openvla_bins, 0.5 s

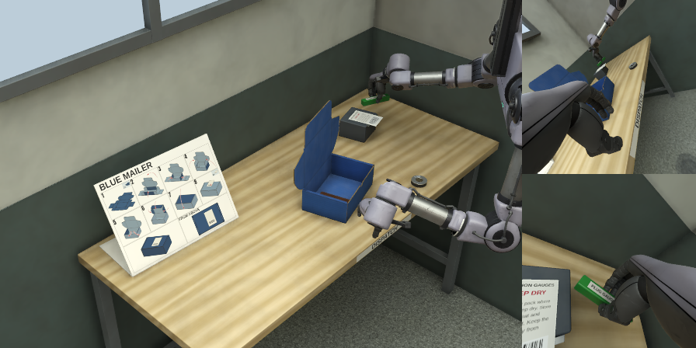R 456 -303 2744, -1 80 61, -40 -56 73, 18, tips 15 29 124, 22 62 126, 5 62 125, -12 62 122, -30 57 110. L 341 156 2058, -2 64 76, -12 76 -64, 44, tips 15 -17 124, 23 -76 126, 5 -76 125, -13 -77 121, -34 -77 110. Base. Camera 1451, -1 -82 -58

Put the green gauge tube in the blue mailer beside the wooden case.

126 131 97 131 67 87 8 128 128 128 128 128 128 128 128 128 128 128 128 128 128 128 128 128 128 128 128 128 115 128 128 128 128 128 128 128 128 128 128 128 128 128 128 128 128 128 128
